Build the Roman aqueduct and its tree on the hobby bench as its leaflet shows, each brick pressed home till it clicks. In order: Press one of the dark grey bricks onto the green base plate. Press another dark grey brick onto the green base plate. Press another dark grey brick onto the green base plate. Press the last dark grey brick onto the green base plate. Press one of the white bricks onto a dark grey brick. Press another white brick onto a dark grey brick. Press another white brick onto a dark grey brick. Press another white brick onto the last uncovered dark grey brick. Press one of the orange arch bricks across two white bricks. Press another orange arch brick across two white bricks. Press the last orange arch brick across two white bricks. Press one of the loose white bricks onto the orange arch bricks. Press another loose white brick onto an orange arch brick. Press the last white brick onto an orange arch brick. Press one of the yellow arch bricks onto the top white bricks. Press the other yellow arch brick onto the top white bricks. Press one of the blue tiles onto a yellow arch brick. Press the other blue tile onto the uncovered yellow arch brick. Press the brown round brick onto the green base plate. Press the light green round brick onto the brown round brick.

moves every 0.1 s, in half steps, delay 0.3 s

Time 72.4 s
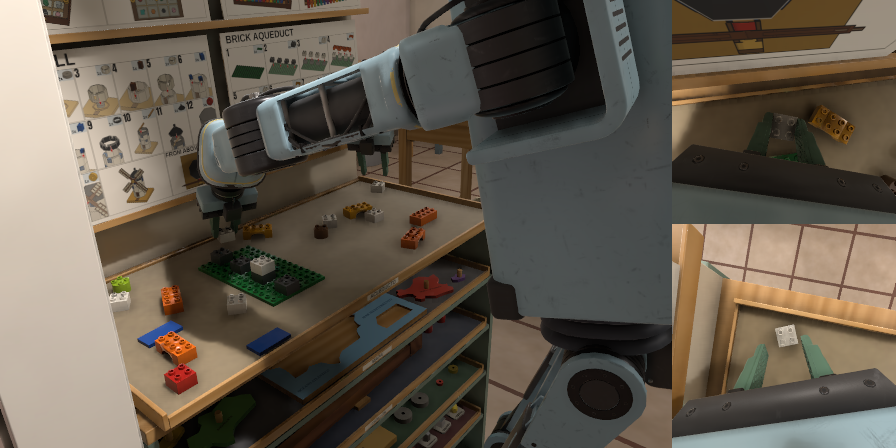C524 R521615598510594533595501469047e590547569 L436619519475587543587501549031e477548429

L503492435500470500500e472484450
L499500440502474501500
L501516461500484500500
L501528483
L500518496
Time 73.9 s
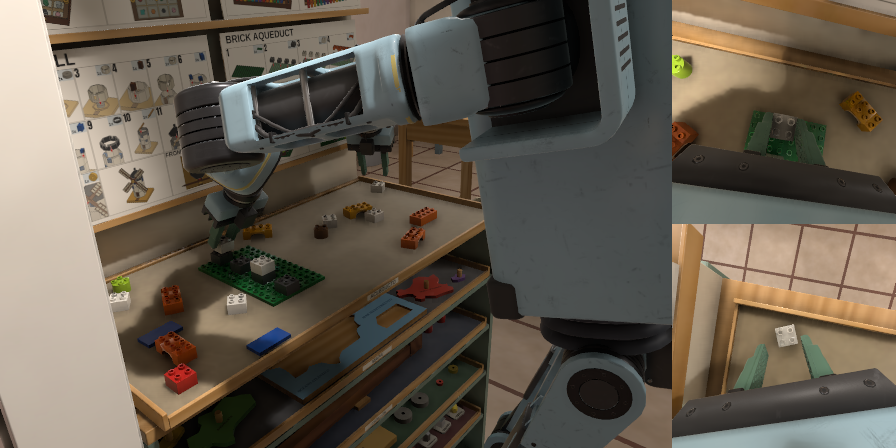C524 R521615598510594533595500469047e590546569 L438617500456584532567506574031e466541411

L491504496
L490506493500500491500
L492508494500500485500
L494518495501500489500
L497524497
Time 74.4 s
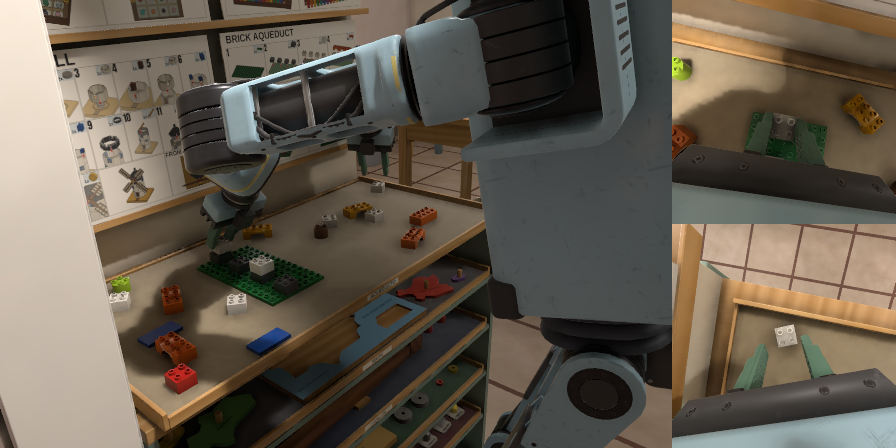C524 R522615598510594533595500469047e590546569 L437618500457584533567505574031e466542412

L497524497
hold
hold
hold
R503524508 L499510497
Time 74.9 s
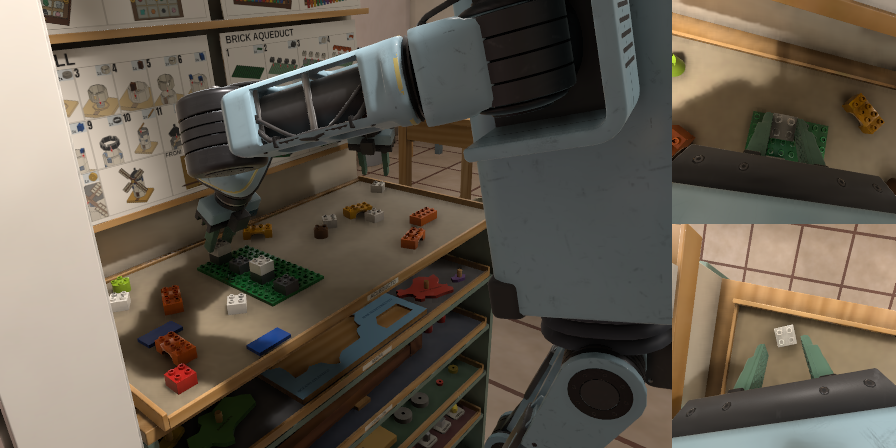C524 R522615598510594533595501469047e590546569 L437619500462586534567501574031e466543411

R509546515 L500502500500500500500e497494501
R509546515500502500500 L502500501
R505532513
R503518508
hold
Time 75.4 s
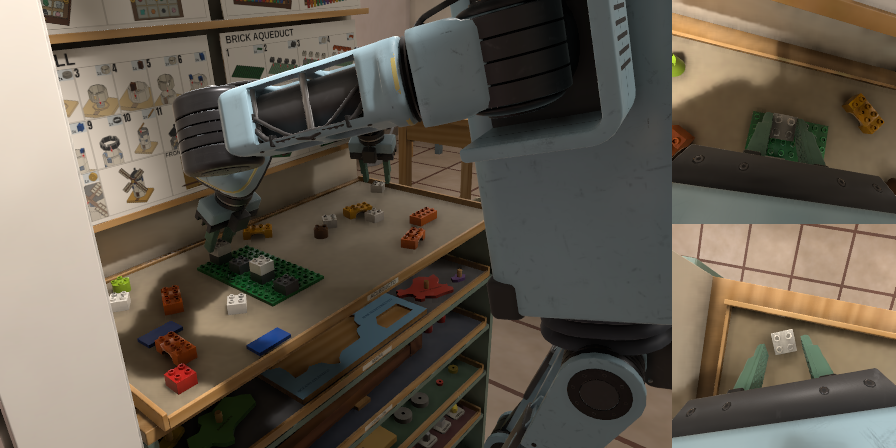C524 R523622599511594532595500469047e590549568 L437619500462586534567501574031e466542411

hold
R501500498500500500460 L500500500500500500516
R501502498500500500460
R500502500500500500460
R500502500500500500469
R498496499 L498498499
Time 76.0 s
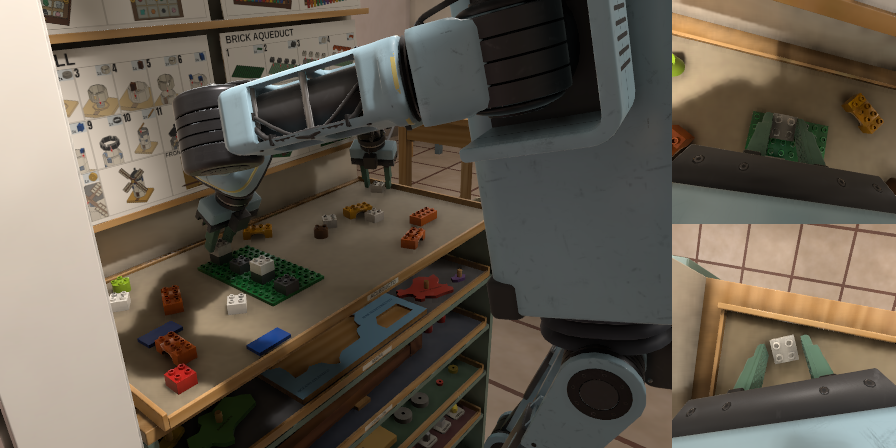C524 R523625601510594532595500468046e590550568 L437619500462586534567501574033e466542411

R497476492 L497474497
R492454479500498500500 L494450493500498500500
R482448452500494500500 L480454476499486497500
R473456426498490499500 L466476460496474494500
R465472409496482498500 L461490456497468492500e492488488
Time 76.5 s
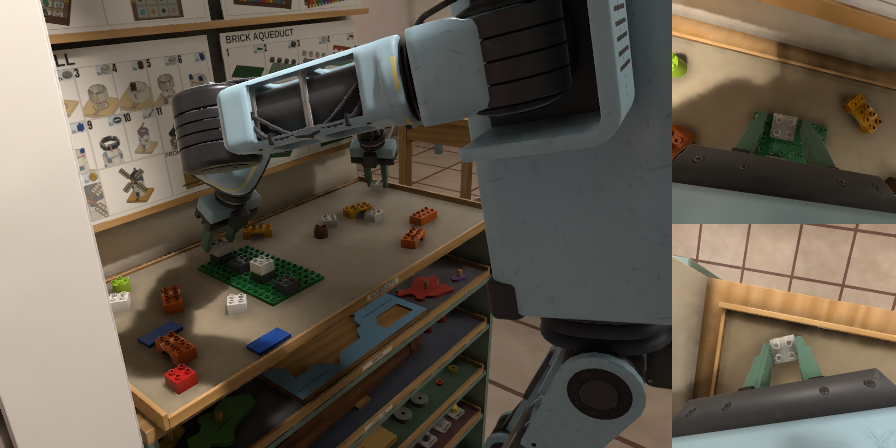C524 R523623600510594533595501468031e590549568 L436617500462586534567501574047e465540410

R461486403496476500500 L463498456496464494500e495490491
R464494402496474500500 L463504456497464497500e498500495
R464498402496472500500 L465508457497462497500e500504496
R461498403496472500500 L465508457497462497500e501504498
R460502400496472498500 L465512457498462499500e501506498
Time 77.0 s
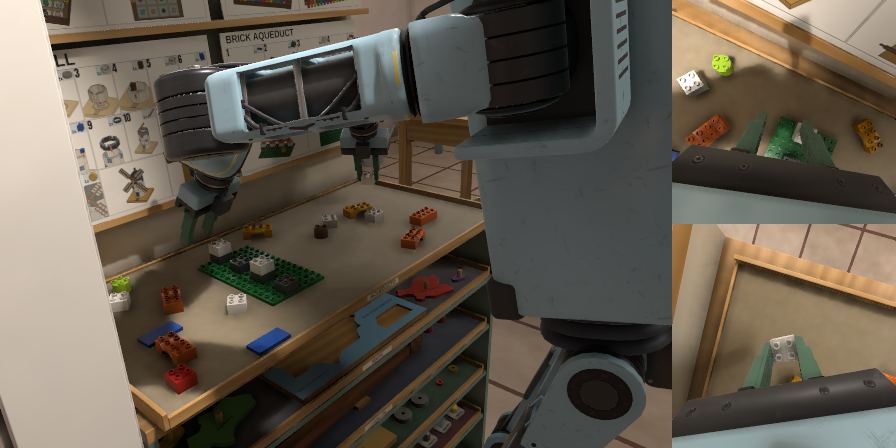C524 R515613580506595532598500482031e588547568 L428609490459588522548500588047e463536406

R459500402498472499500 L463508456499464502500
R462500401497472501500 L465510457499464502500
R462498401497472501500 L465510457498462504500
R462500401499470502500 L466510458497462505500
R462500401499470502500 L463510456499464506500
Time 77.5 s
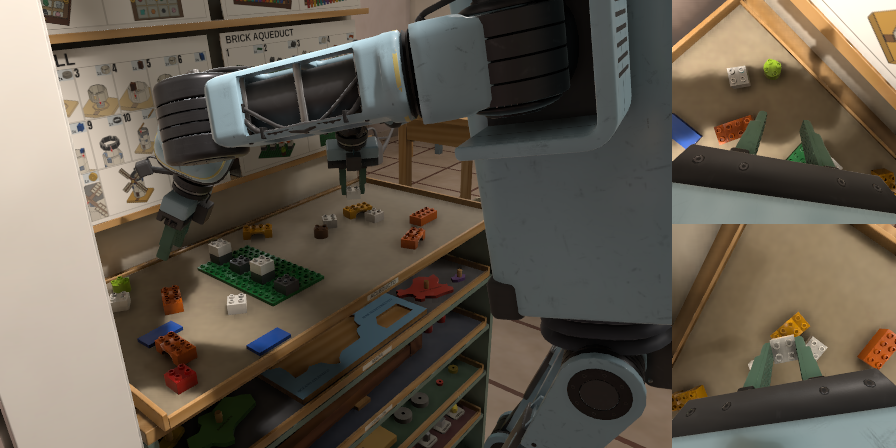C524 R505612552498595530600500508031e577551564 L419612478455589506514501599047e463537405

R462498401500472500500 L461510456501468507500
R462498401500472500500 L466510460500478504500e499502497
R462498401501472503500 L473508468499490502500e498498495
R462498401501472503500 L486504483499496502500
R462498401501472503500e446508440 L496500494
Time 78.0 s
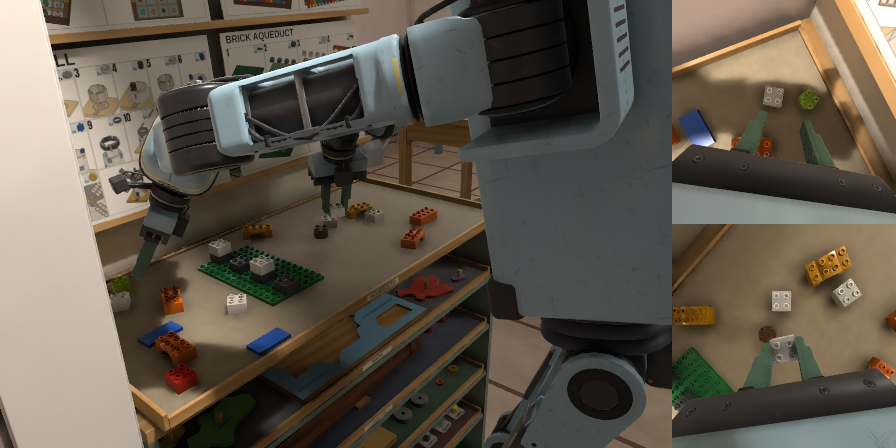C524 R494612524489596527593501536031e563553554 L408614466452587489479501598047e463540405

R464500402504472502500e450510437 L500502500500500500500
R462500401504472502500
R459498402503474503500
R461500403503476503500
R467506410502484501500
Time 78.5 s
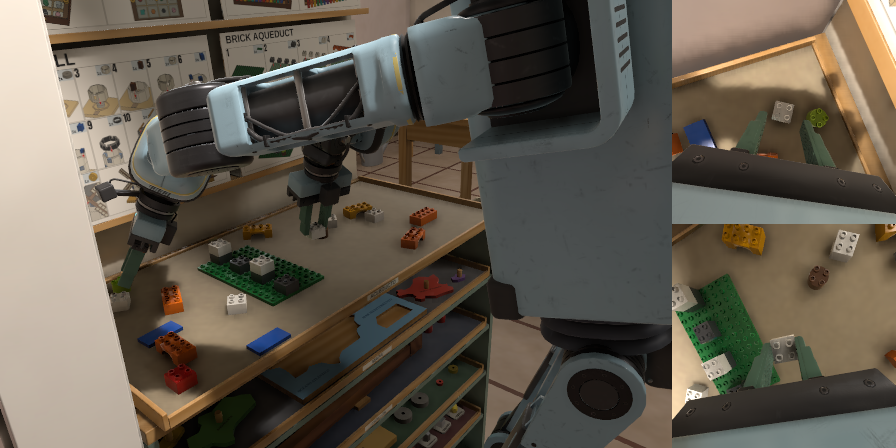C524 R484611497481595525581501559031e548555539 L405615461451586486474501597047e463540404

R471512419500490500500
R481518445
R491524472
R498518490
hold
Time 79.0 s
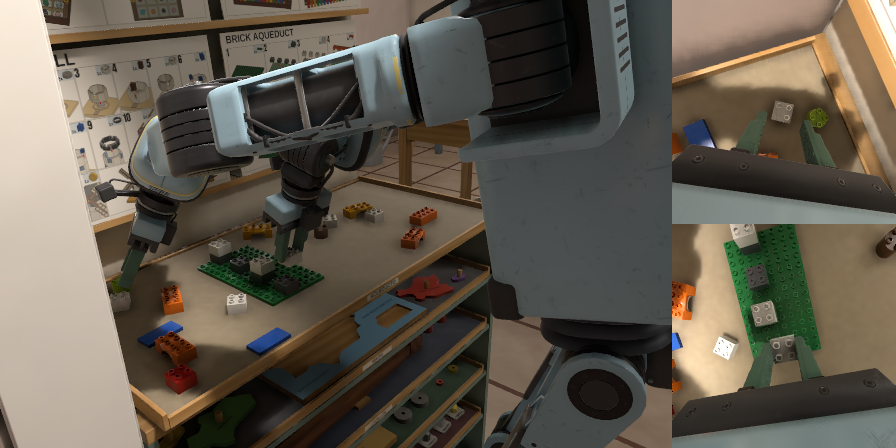C524 R474613471475594523568500573031e536555519 L405615461451586486474501597047e463540404

hold
hold
hold
hold
R495502502502500492500
R490504502503500484500
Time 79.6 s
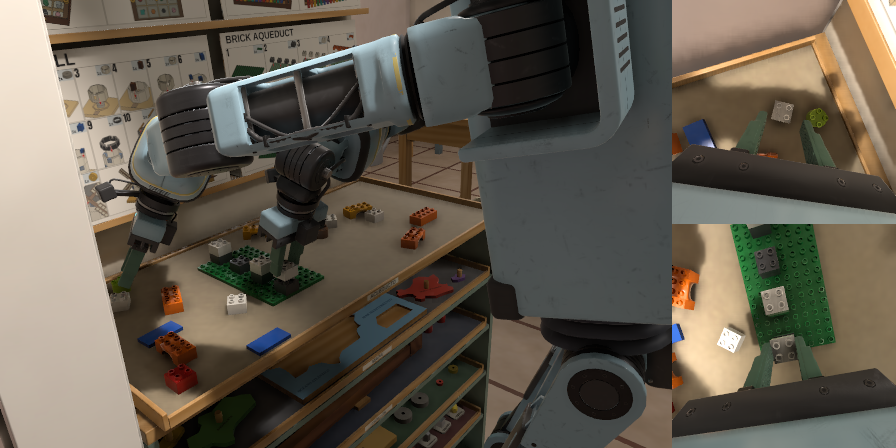C524 R473616468475594523568500573031e535556515 L405615461451586486474501597047e463540404

R493508501
R500512500
R505508498
R509504495
R509504500
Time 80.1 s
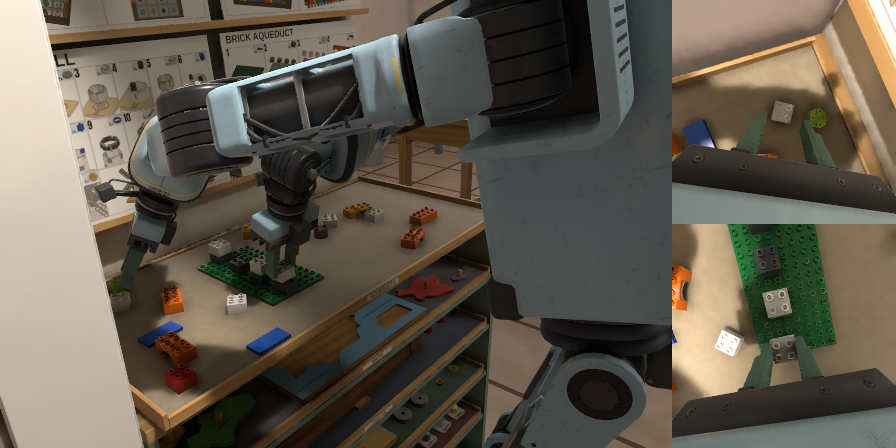C524 R472617468482595524568494573031e534555511 L405615461451586486474501597047e463540404

R509504504
R508504506499500506500e510512516
R505506504499500513500
R503516503499500511500
R503524503
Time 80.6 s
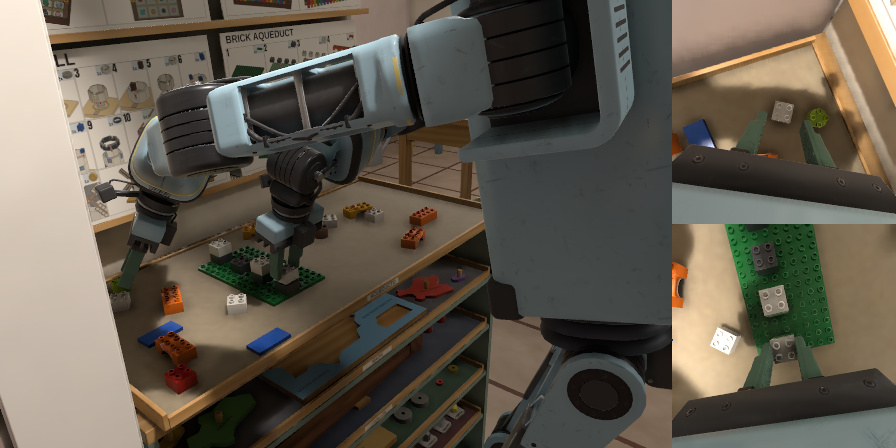C524 R473618468480595524568496574031e534556512 L405616461451586486474501597047e463540404

R503524503
hold
hold
hold
R501512503 L485522495501504498500
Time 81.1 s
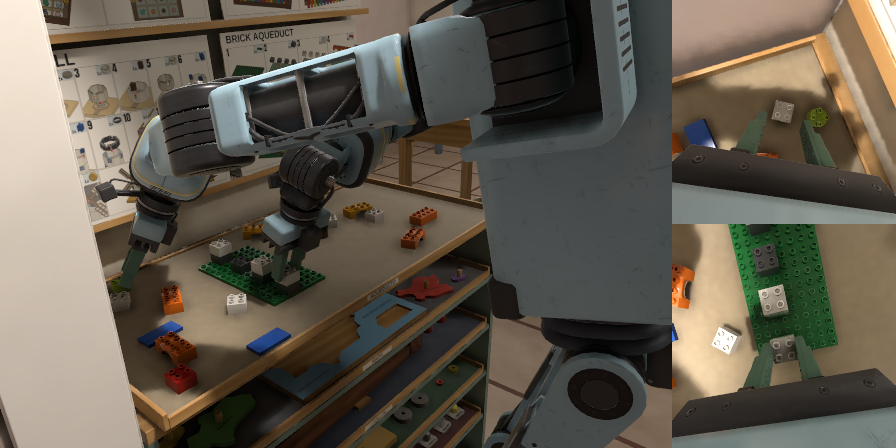C524 R474619468473593524567501574031e536558514 L405615461451586486474501597047e463540404

R500504500500500500500 L472544489501506498500
R500502500 L471546491
L478530496
L489516499
hold
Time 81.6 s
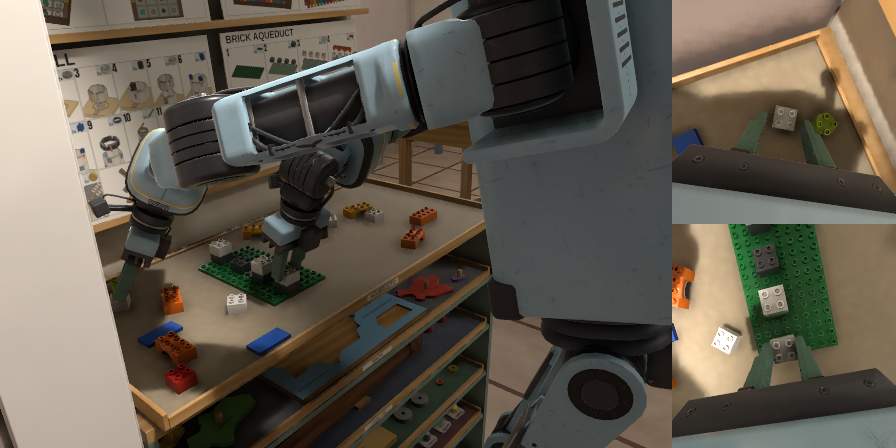C524 R474619468473593524567500574031e536558515 L401622459452587487476501597047e464544405

hold
R500502500500500500516 L501500498500500500460
L501502498500500500460
L498502499500500500460
L500500500500500500467
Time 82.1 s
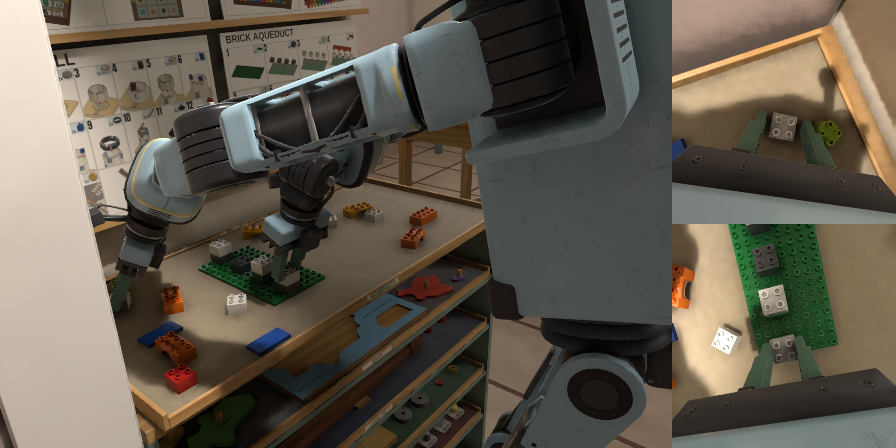C524 R474619468473593524567500574031e536558515 L399625459452587488477501597047e466546408

R500496500 L504498502
R503474499 L515480505
R512450499 L531460510500504500500
R539440496 L546456519500516496500
R571446493 L554466527499528493500e485468471
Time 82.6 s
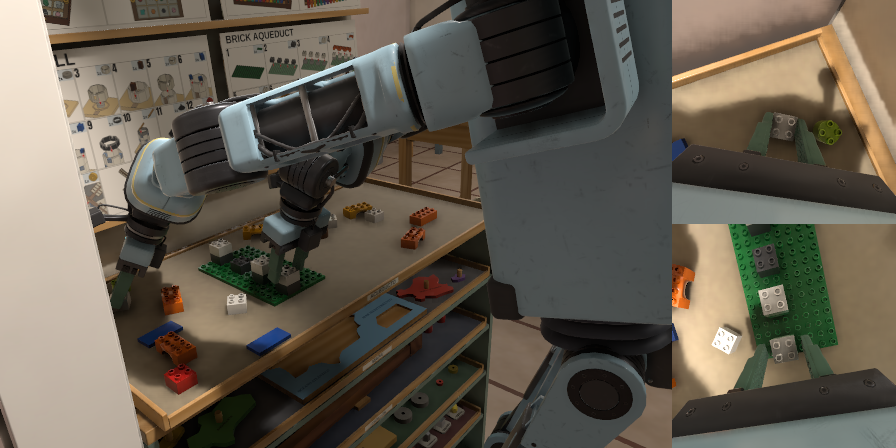C524 R474618468473593524567500574047e536557515 L400625459452587488477501597031e466546408

R593460490499500497500 L556476532501534494500
R600472489e504474535 L556484532501536494500
R597482490e496458529 L556490532500536496500
R587488492e493456521 L553490533499536497500
R571494493e495472511 L555494534501538498500
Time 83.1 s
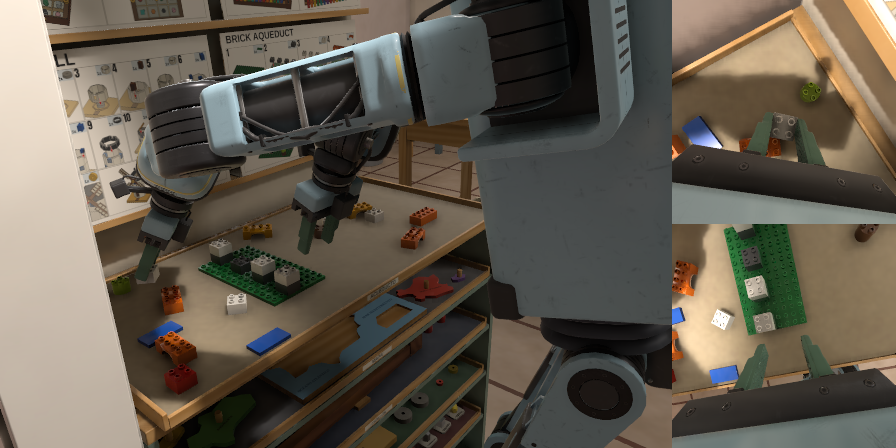C524 R491604466473594523567501574047e537554522 L413615466454589499499501600031e462539400

R548496496e496480505 L555494534503538499500
R523498497e495486502 L553494533502536501500
R507498499499500497500 L554496536502536501500
L554498536501536503500
L556498537502536505500
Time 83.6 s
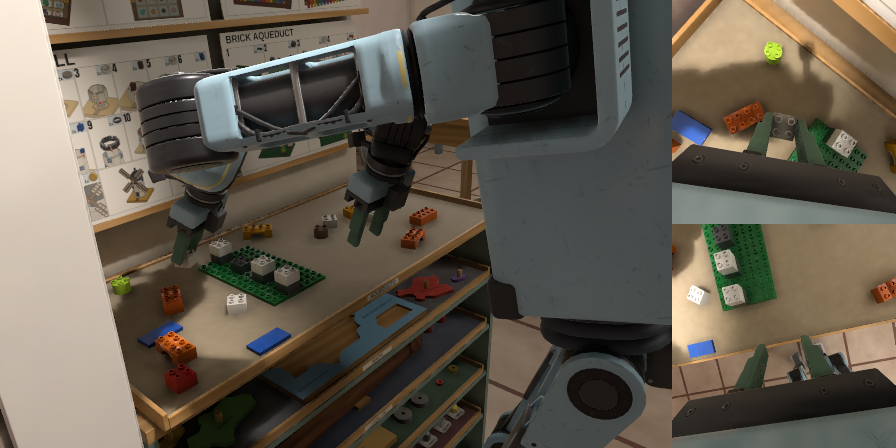C524 R509601464473594523567501574047e536545527 L428612476457589515534500594031e461536396

R500502500 L560502537502534505500e501498512
L560506537503530503500e503500517
L543514526503518503500e506508516
L525524514
L511518505
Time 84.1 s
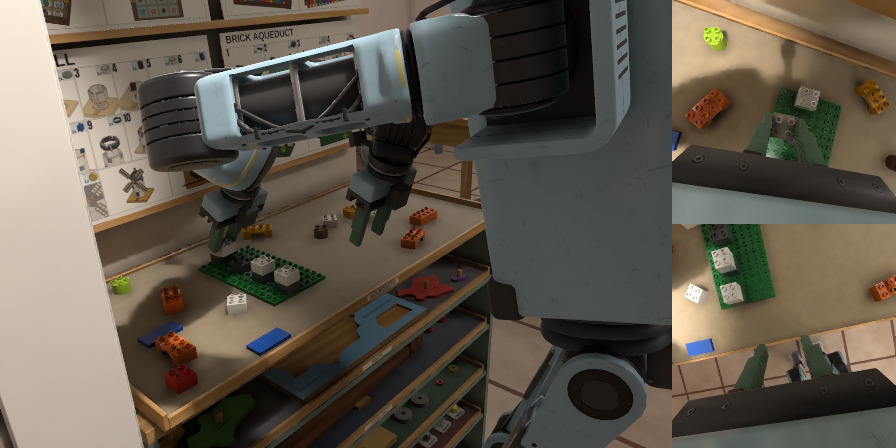C524 R510601464475594523567500574047e536544528 L444612486462587530563501578031e461536397

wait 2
L500500500
hold
L502504501500500504500
L506510501499498513500
L509512500499498513500
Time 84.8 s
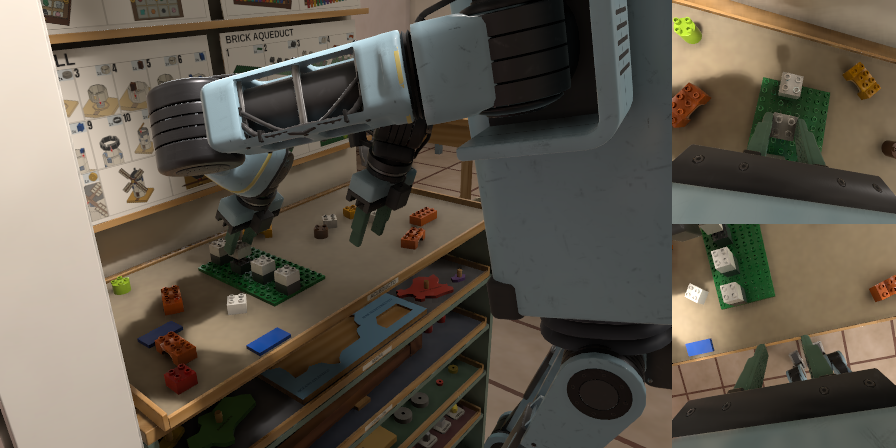C524 R510601464475594523567500574047e536544528 L449616489462587533567501574031e462538400

L506512501
L499510502
L493506506
L489506504
L490506498
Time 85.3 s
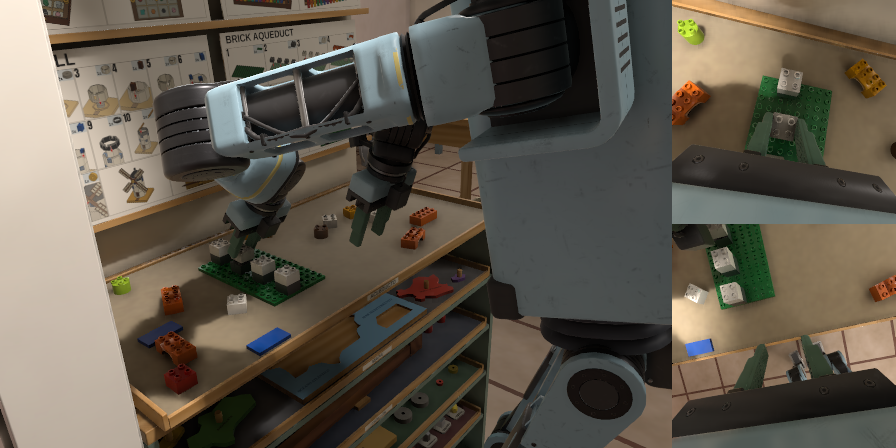C524 R510601464475594523567500574047e536544528 L450618489456584532566506575031e463540402

L490506493499500497500
L490508493501500489500
L492514494500498487500
L495522496
L497528497499500497500
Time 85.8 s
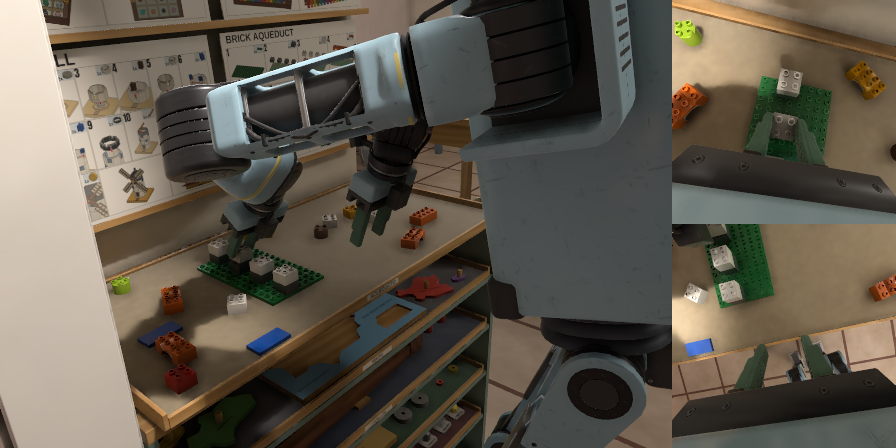C524 R510601464475594523567500574047e536544528 L449618489457584533566505575031e463540402

hold
hold
hold
hold
L499512497498500499500
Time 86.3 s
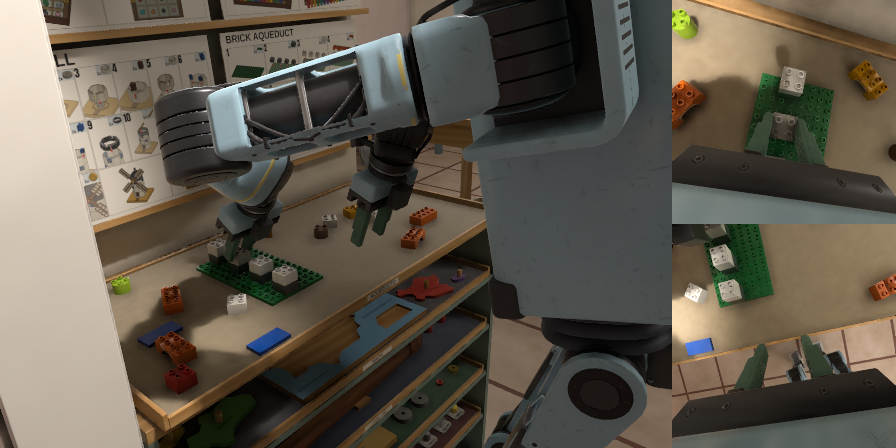C524 R510601464474594523567500574047e536544528 L448619489462586533566500575031e463541401

L500502500500500500516
L502500501
hold
hold
L500496500e498490504
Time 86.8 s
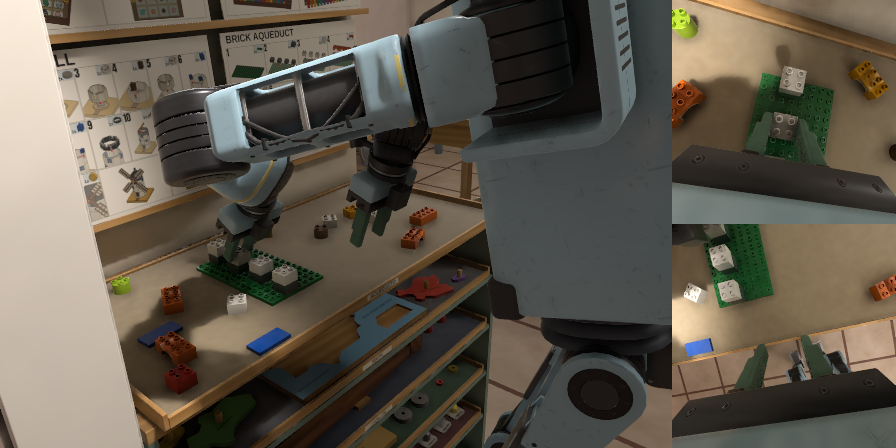C524 R510602464475594523567500574047e536544528 L448620489462586533566500575040e463542400

L498476499
L497454501500502500500
L493454506498514499500
L488468508495526497500
L485478509495534496500
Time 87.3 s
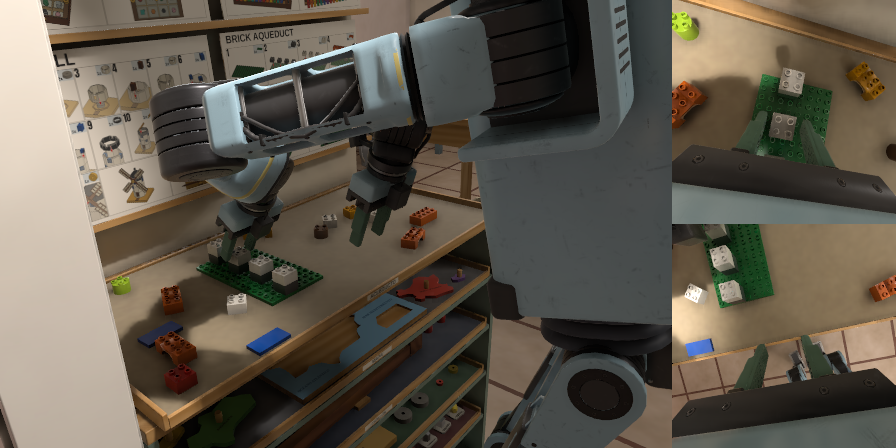C524 R510601464475594523567500574047e536544528 L448617489462586534566500575047e462539400

L482482510497538497500
L482486510496538498500e497478497
R500500500 L480486511498538499500e498482499
L482488511501538498500e499492497
L480492511503538499500
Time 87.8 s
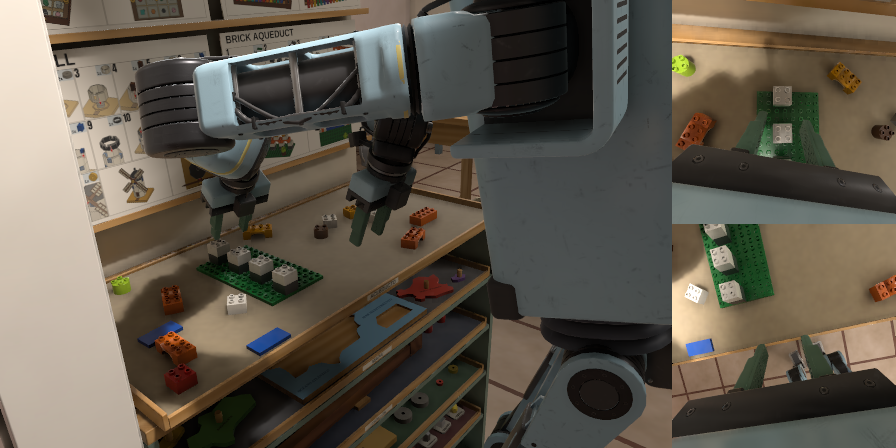C524 R509601464474594523567500574047e536544528 L445608491473588539583500556047e460532398

L477490511504538502500
L477490511504538502500
L477492511504530502500
L475494511502520501500
L483496508502510501500
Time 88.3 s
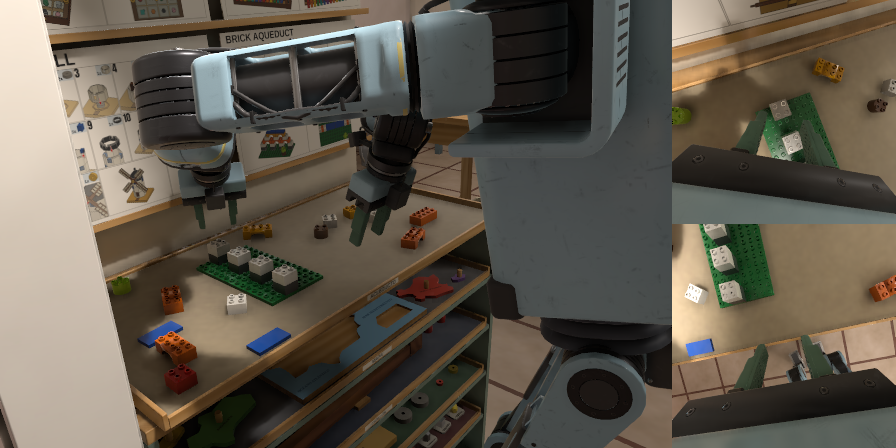C524 R509601464475594523567500574047e536544528 L439604494489588547597500523047e460531397

hold
hold
hold
B500500505
B500499518
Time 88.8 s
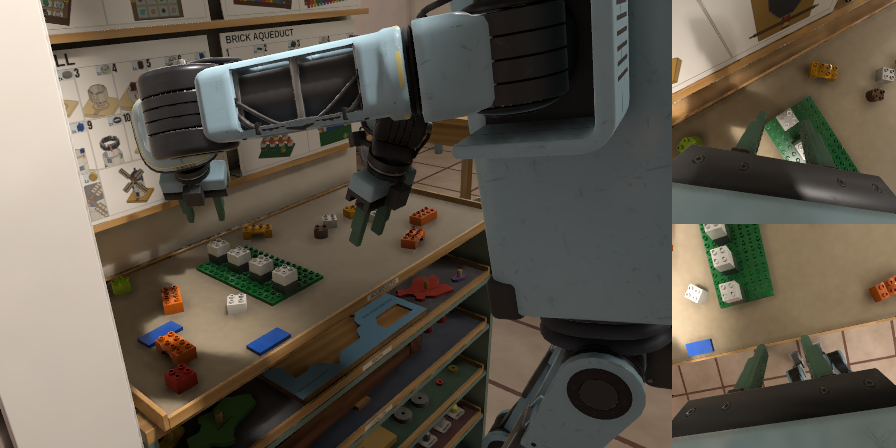C524 R509601464474594523567500574047e536544528 L435603496497587550600500507047e461534399

B499498535
B499497550
B499496559
B499496561
B499496556
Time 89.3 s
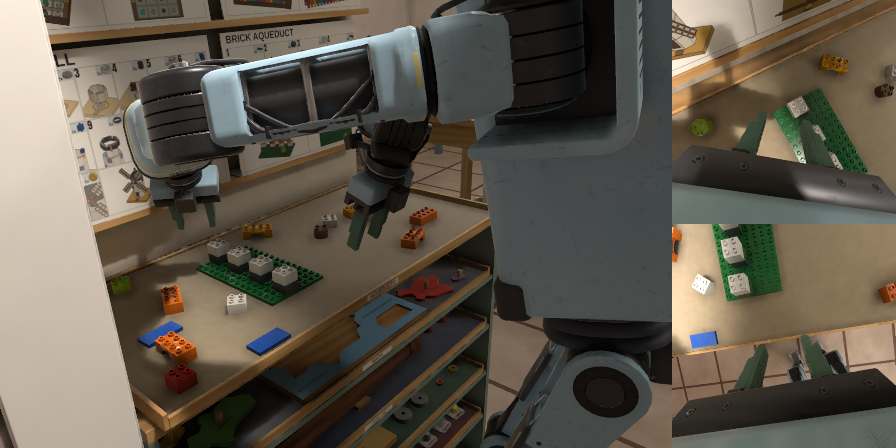C524 R508601460473594521562500579047e531544525 L431603486493587549599500515047e463534393

B499497544
B499498527
hold
hold
R510504522496506500500 L500518500 B500500500
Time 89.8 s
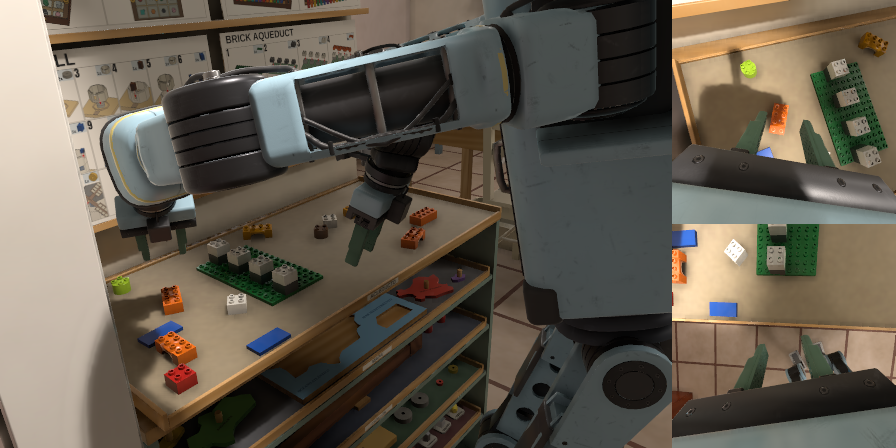C524 R506601446469594515545500590047e515544515 L425603457483587547594500534047e476534371

R518508541491514500500 L498536499
R520510547487522500500 L500546500
R517508541482528501500 L500546500
R516508538480532500500 L499540497
R516508536480532500500 L498526499
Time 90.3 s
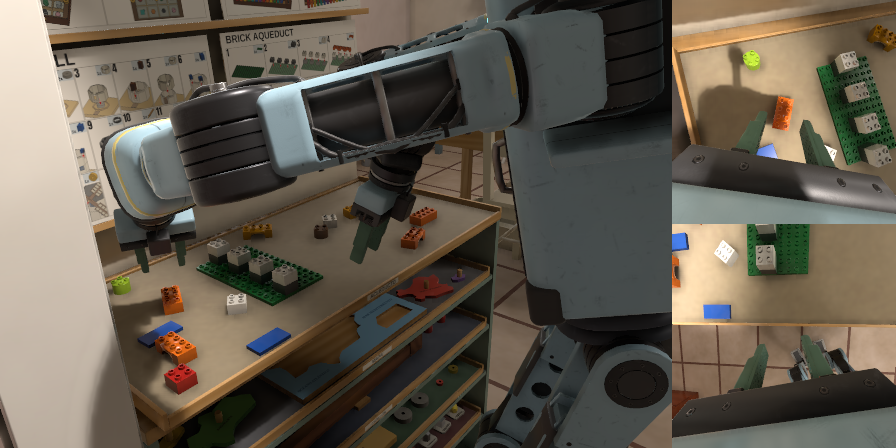C524 R509602451470595513550504586047e515545519 L425608455483587547594500535047e478536371

R517508534481530498500 L500512500
R516508536481530498500
R516506536481532498500
R516506536482532496500
R517508534482532496500
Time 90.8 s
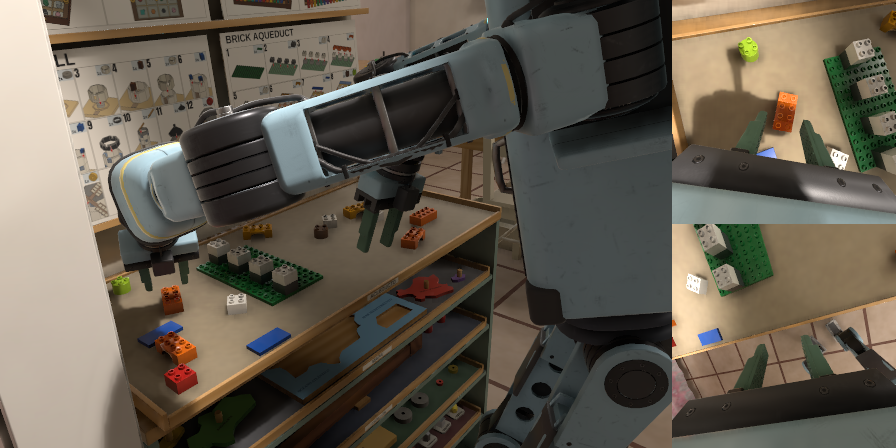C524 R513604462473596503573518566047e523551536 L425615455483587547594500535047e479541373

R515508535482532496500
R516508536483532494500
R517508534483532494500
R517508534483530494500
R516506536484530492500
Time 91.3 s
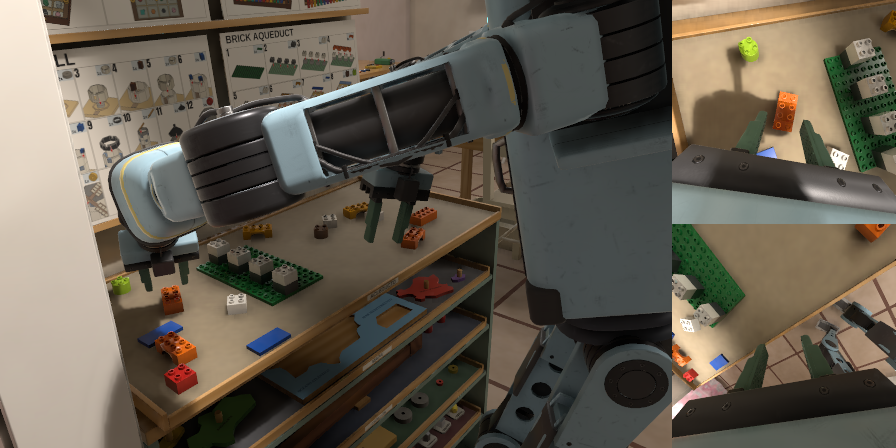C524 R517606472476597494590525536047e536555551 L425615455483587547594500535047e479541372

R516506536484532492500
R515506534482532492500
R515508535483532490500
R516508536484530491500
R517506534484530491500
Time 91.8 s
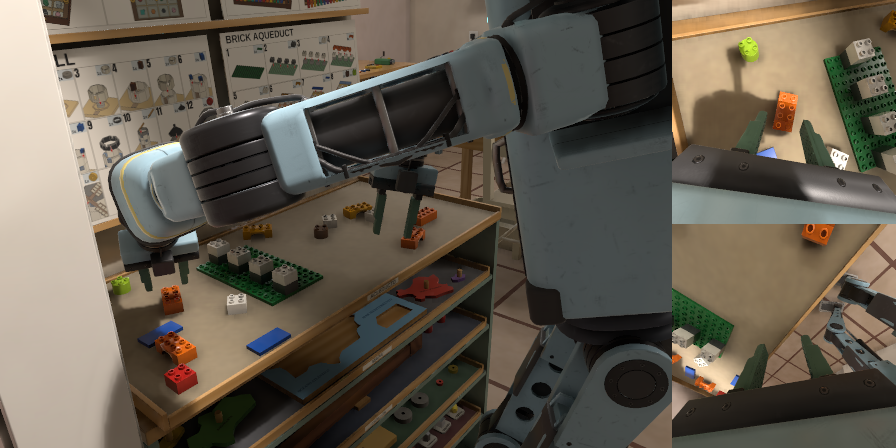C524 R522608482479597484598522503047e552556564 L425615455483587547594500535047e479541372

R516506536483532490500
R517508539484532488500
R518508543485530489500
R526510558489524491500
R533514577493516492500
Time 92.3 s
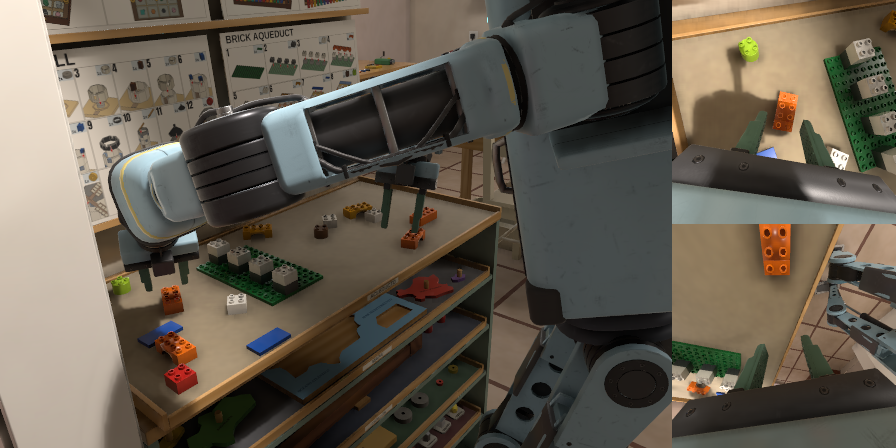C524 R527610492482595475595510471047e570552573 L425615455483587547594500535047e479541372

R536516585495508496500
R533514581
R525512564
R518508541
R508504521
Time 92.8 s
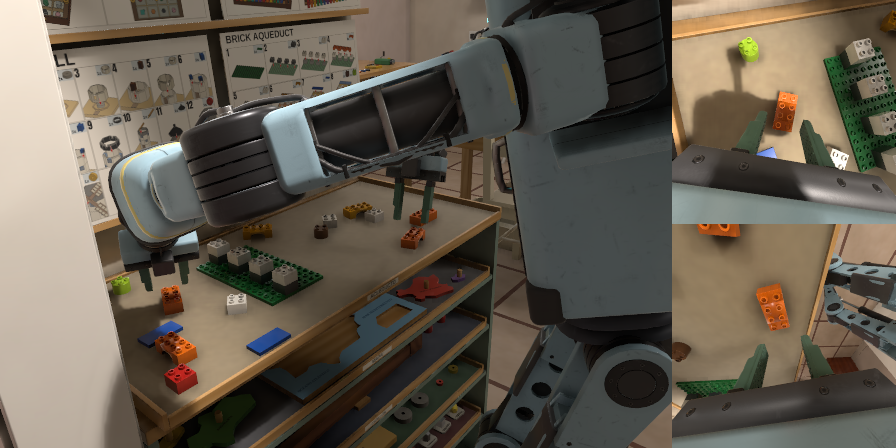C524 R534614511484594470589500455047e591540581 L425615455483587547594500535047e479541372

hold
R500500500
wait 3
L497524516498500499500
L496546529
L497550530
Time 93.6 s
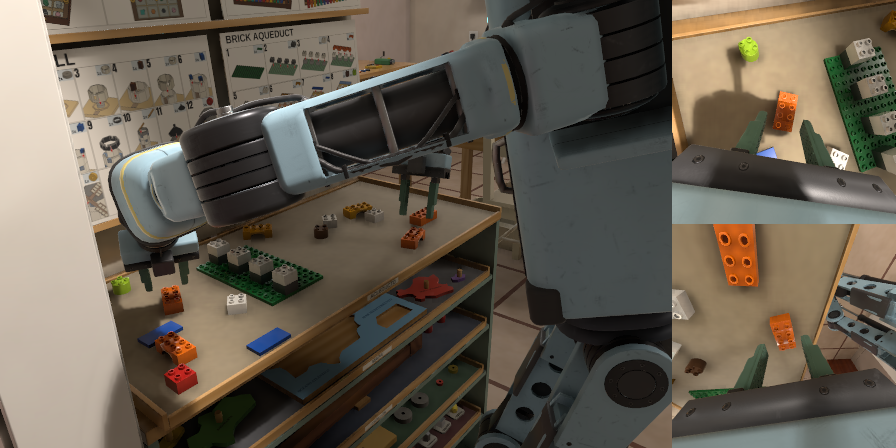C524 R538615519485594470590500455047e600533582 L425615455483587547594500535047e479541372

L493536521500498500500
L495520511
hold
hold
L500500500499500502460
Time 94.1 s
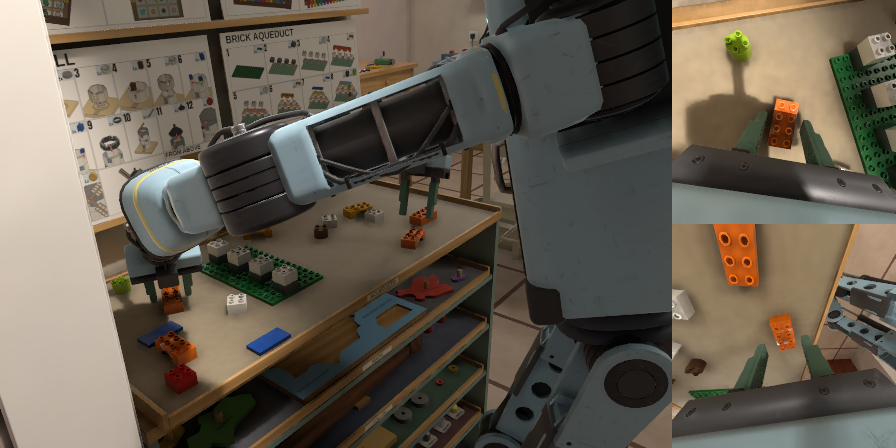C524 R538615519485594470590500455047e600533582 L424625461483587546594499535047e481548382

L500500500499500502460
L500500500500500500460
hold
L501496498
L504476495e491476485
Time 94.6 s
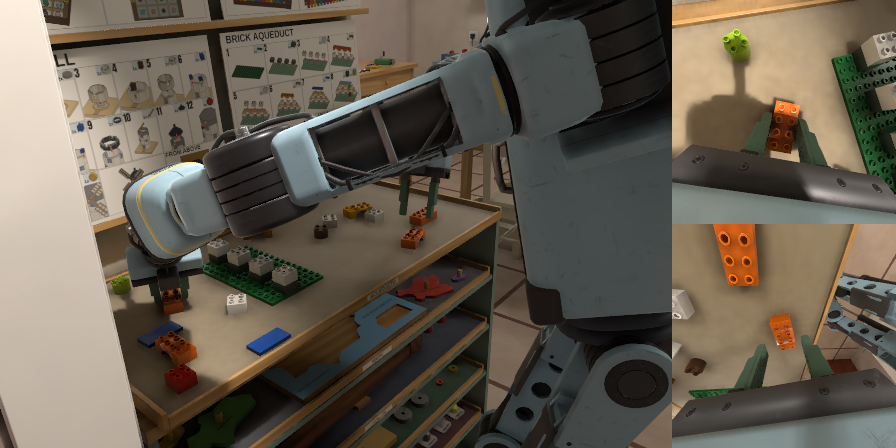C524 R538615519485594470590500455047e600533582 L424625461482587546594500535031e481548383

L511454496500498500500
L530440512498486499500
L551444528496474498500
L562454542498470499500
L567468551501466498500
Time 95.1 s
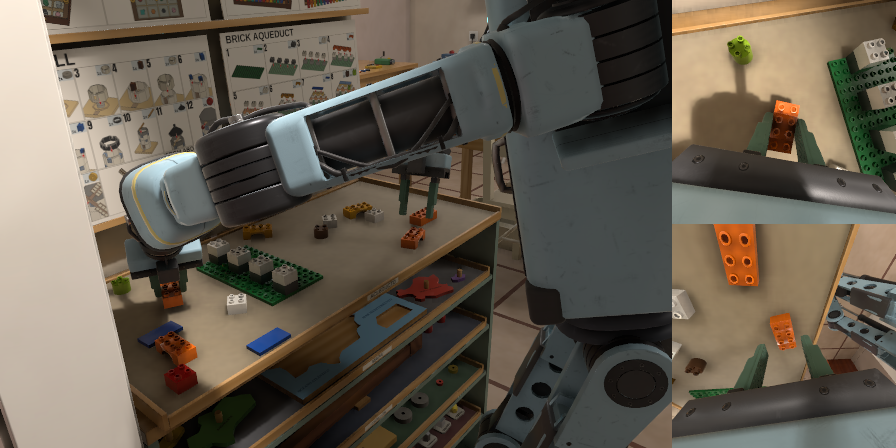C524 R537615519484594470590500455047e600533582 L424620461482587546593500536031e480544380

L567478555501464498500
L566482557500466500500
L563488553502470501500e504494553
L559494549502474501500e505498551
L540508534
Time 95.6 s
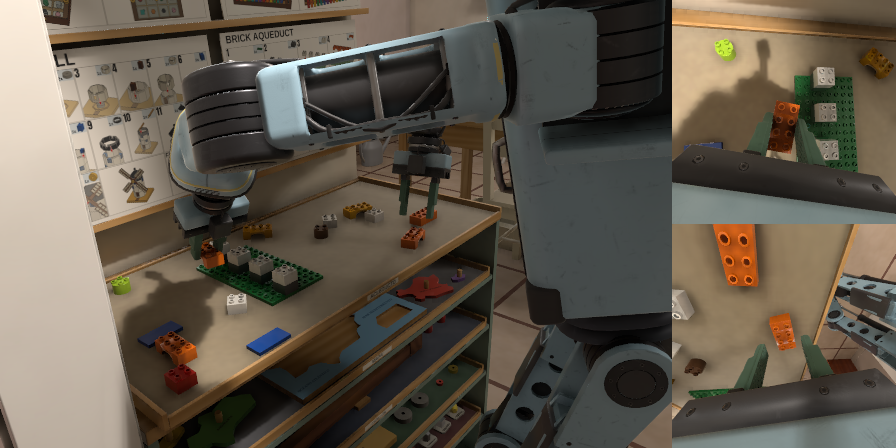C524 R538615519485594470590500455047e600533582 L441609472470588538579501561031e477532383

L520520518500496500500
L506514505
hold
L500500500
hold
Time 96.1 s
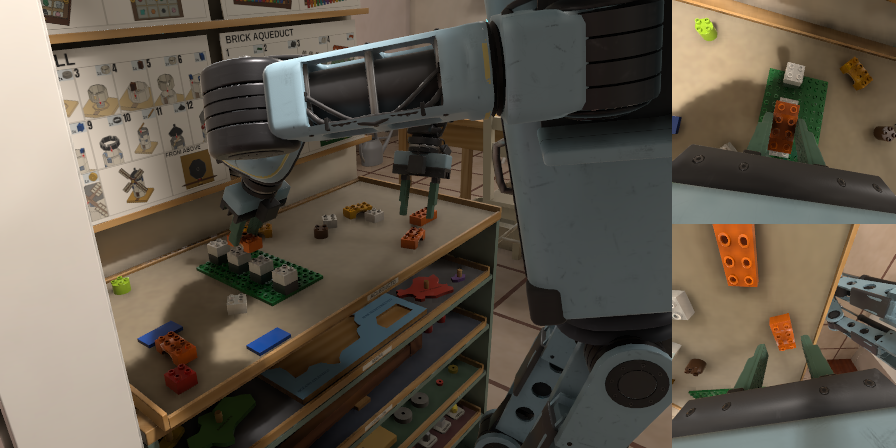C524 R538615519485594470590500455047e600533582 L453609483463587532567501575031e479533394

L500502500501498498500
L499510502503498493500
L498516504505498489500
L498516504503500493500
L500514500
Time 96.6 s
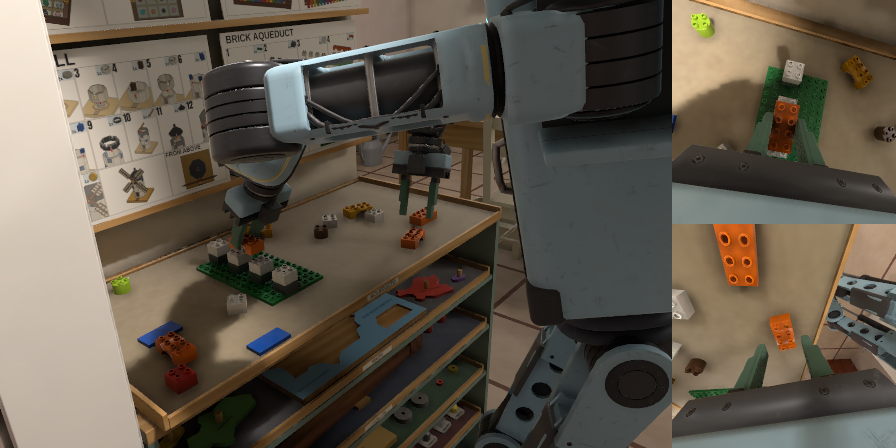C524 R538615519485594470590500455047e600533582 L454610483464587533566500575031e479534394

L503508497
L507506494
L510506498
L510504502498500499500
L508504506497500505500
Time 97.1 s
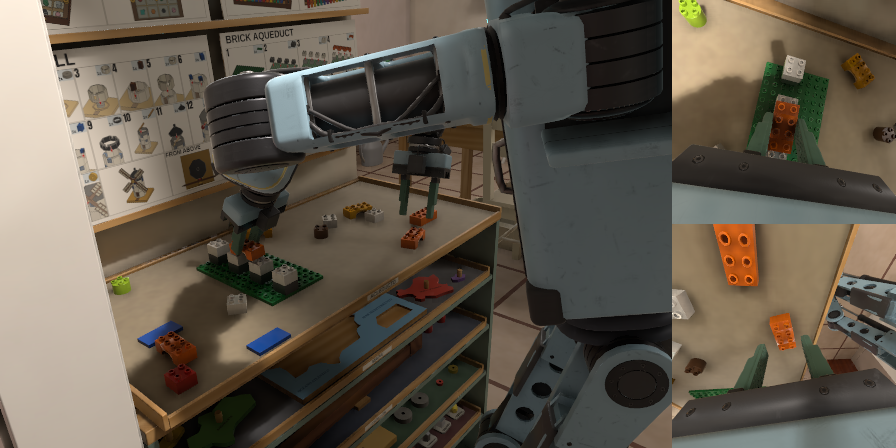C524 R538615519485594470590500455047e600533582 L453613484467588535566495575031e479537393

L506506505495500511500
L505516504497500507500
L503526503
L504524502
L504524502
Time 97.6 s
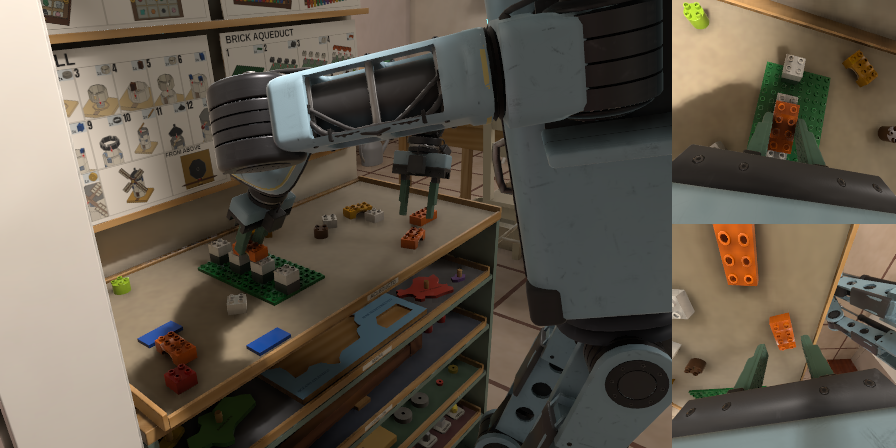C524 R538615519485594470590500455047e600533582 L455614484462587532566501576031e480537395

hold
hold
R493524492 L502512501e502498505
R490548484 L500504500500500500500
R490550484 L500502500
R492538488
